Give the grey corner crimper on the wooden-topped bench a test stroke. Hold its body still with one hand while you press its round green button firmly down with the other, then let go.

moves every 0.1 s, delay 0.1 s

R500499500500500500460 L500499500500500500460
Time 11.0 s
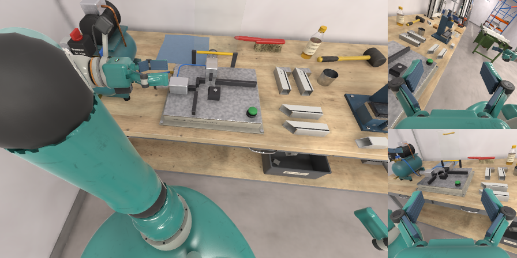C558 R580578263471507595595512528096e550531173 L482566331599507512514463408096e463526275

R498500505499500499460 L499502502500499502460
R496502513496500498460 L498507505500498504460
R493506525493500497500 L498515511500497508460
R490509536490500496460 L497523516499496512460
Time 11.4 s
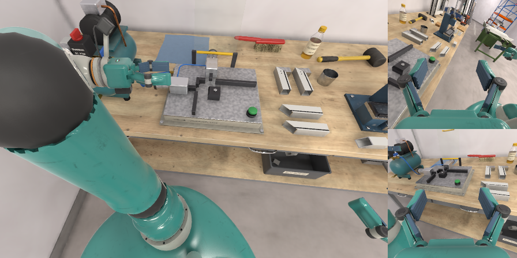C558 R579579267471511595595511528083e550531173 L482569333598511514517463409078e463526275

R487512544488500495460 L496528519499495516460
R486513548487500495460 L496531521499494517460
R486514550486500494460 L496532521499494518460
R486515551486500494460 L496533521499493518472
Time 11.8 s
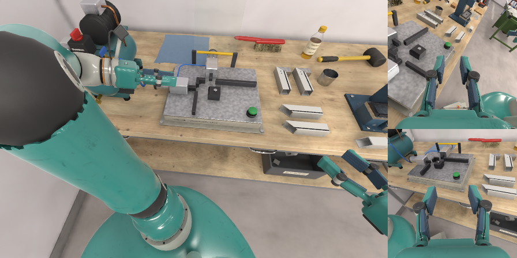C558 R574585286472530591596509527056e555531179 L481581341592533520531467411021e460526276

R486516550486500494460 L496533520499493518500
R486517549486500494460 L497533519499493518500
R486518549486500494468 L497533519499493518500
R486520549486500494500 L498533519499494518500
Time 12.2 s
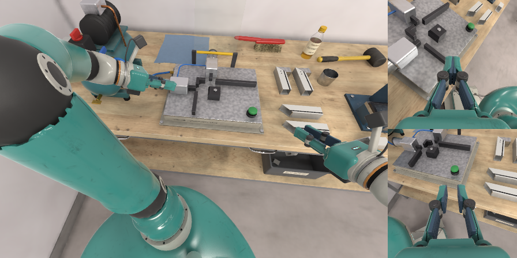C558 R568592307474551582596506526010e561532195 L479596350578556528547476415000e456527276

R487522549486501494500 L498534518499494518500
R487524548486501494500 L499535516499493518500
R488527543487500494500 L501534513499493518500
R489529538487500494500 L502532512500494517500
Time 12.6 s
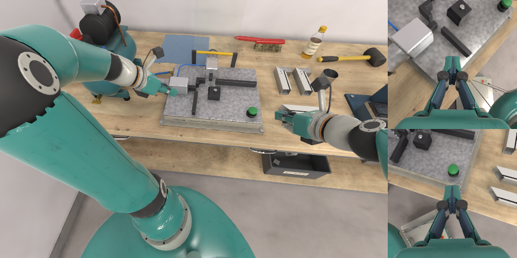C558 R562602327480569570597503525000e561536218 L479611357559574532559488420000e452527279

R492527529489500495500 L502526509500495514500
R495522518492500496500 L502518505500496510500
R498514508 L502509502500498506500
hold
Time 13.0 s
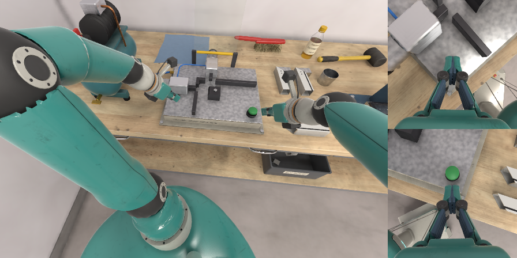C558 R559613338484579559597500526000e559543235 L480622361542584535565499424000e449529283

hold
hold
hold
hold
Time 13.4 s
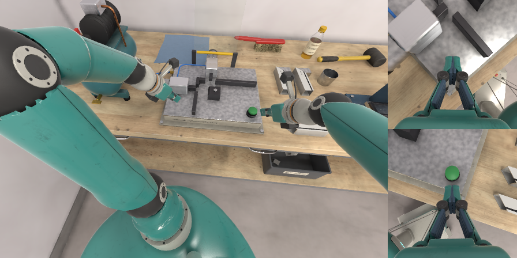C558 R559614338484579559597500525000e559543237 L480622361541584535565500424000e449529284

hold
R500498500 L500498499
hold
R500498499
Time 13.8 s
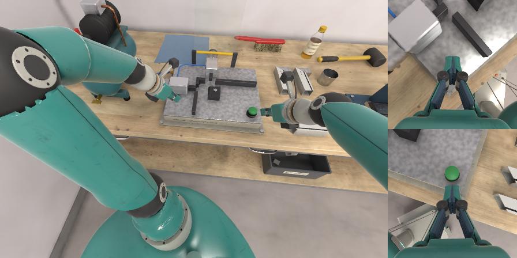C558 R559614338484579559597500525000e559543237 L480622361541584535565500424000e449529284

hold
hold
R498500506 L501505502
R496502513 L503512504
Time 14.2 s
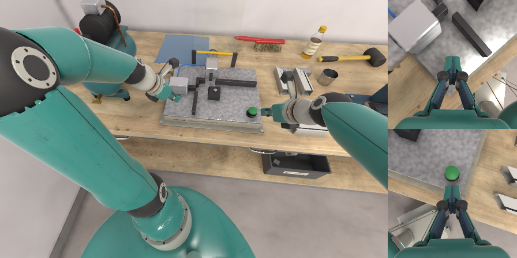C558 R559614339484579559597500525000e559543237 L480622361541584535565500424000e449529284

R494504518499500500500 L504518504
R494505521 L503518504
R494506520 L501514502
R495507518 L500510500
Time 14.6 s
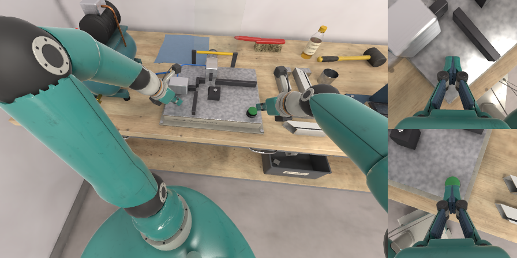C558 R557616346484580558597500525000e558547243 L482630363541584535565500424000e449530290

R496508514 L500507500
R497510510 L500506500
R498512506 L500507500
R500512503
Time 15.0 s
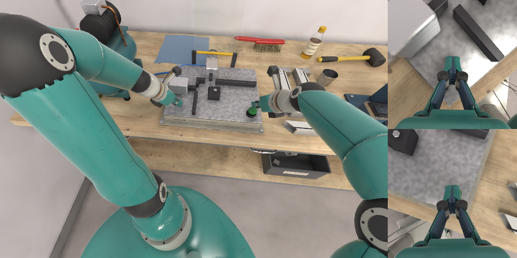C558 R555620352484580558597500526000e557552250 L482631363541584536565500424000e449531293

R500511501
R500508501
R499508501
R499509500
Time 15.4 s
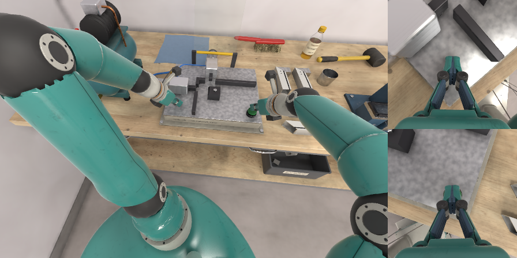C558 R555624352484579559597500525000e557554251 L482631363542583536565500424000e449531293

R499509501
hold
R499510501
hold
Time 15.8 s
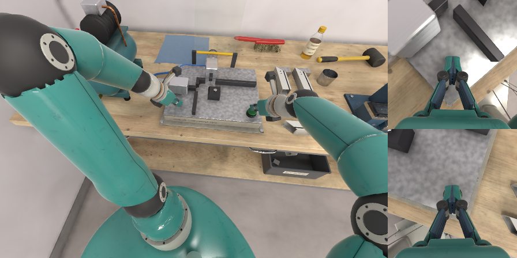C558 R555625353485579560597500525000e557554251 L482631364542583536565500424000e449531294

hold
R499502500
R499494500
R500483499
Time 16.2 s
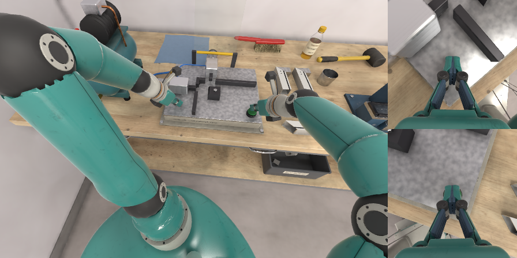C558 R555624352485579559597500525000e557554251 L482631363542583536565500424000e449531293

R500474498500500500540 L500506500
R501468496500500500540 L500500500
R501465493500500500540 L500492499
R502464489500500500540 L499478498
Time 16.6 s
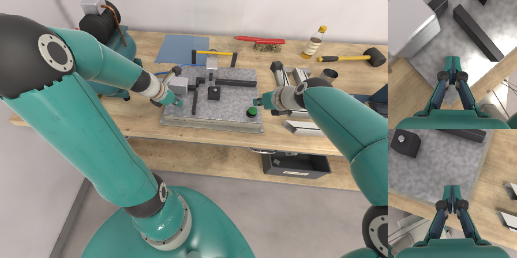C558 R556613350484579559597500525005e556550247 L482631363541584535565500424000e449531292

R503465486500500500540 L497465496500500500540
R503470485500500500540 L493458494500500500540
R503476487500500500540 L490457493500500500540
R503482489499500500540 L488460491500500500540
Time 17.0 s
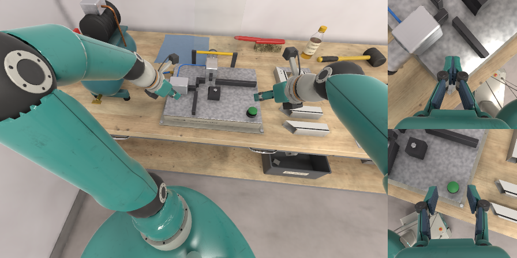C558 R557600345485579559597500525059e556545240 L480616361541584535565500424002e448529282

R502486490499500500530 L487465489500500500540
R501490494 L489473490500500500540
R501494496 L491481492500500500540
L495490496499500500540
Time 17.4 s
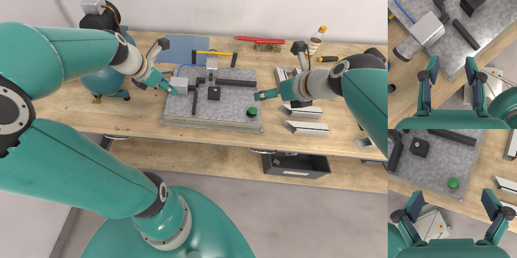C558 R558595341485580559597500525096e556542237 L475603357541584536565500424053e449528270

L498496499499500500536
hold
hold
hold
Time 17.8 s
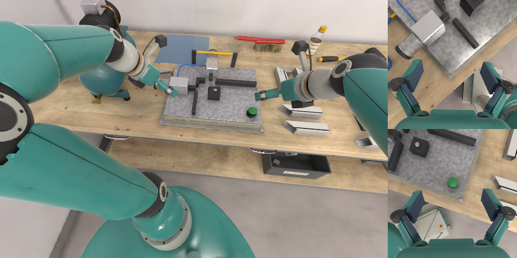C558 R558595341485580558597500525096e556542236 L474601356541584535566500424096e450528268

hold
hold
hold
hold
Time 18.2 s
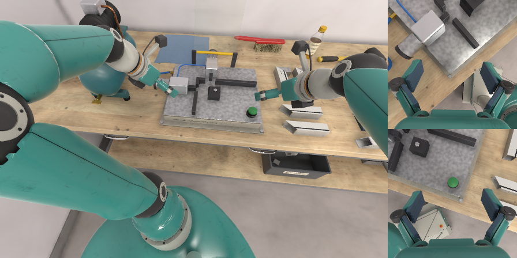C558 R558595341485580558597500525096e556542236 L474601356541584535565500424096e450528268

hold
hold
hold
hold
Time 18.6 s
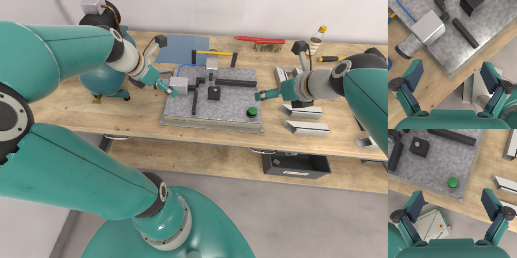C558 R558595341485580558597500525096e556542236 L474601356541584535565500424096e450528268

hold
hold
hold
hold
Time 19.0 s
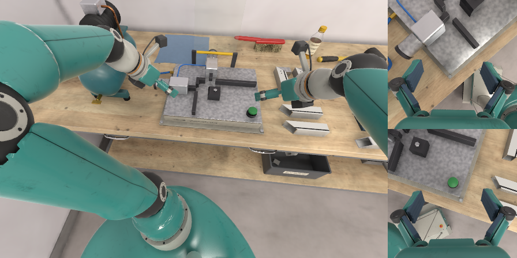C558 R558595341485580558597500525096e556542236 L474601356541584535565500424096e450528268

hold
hold
hold
hold
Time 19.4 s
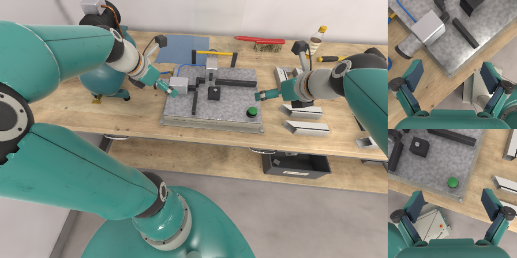C558 R558595341485580558597500525096e556542236 L474601356541584535565500424096e450528268

done
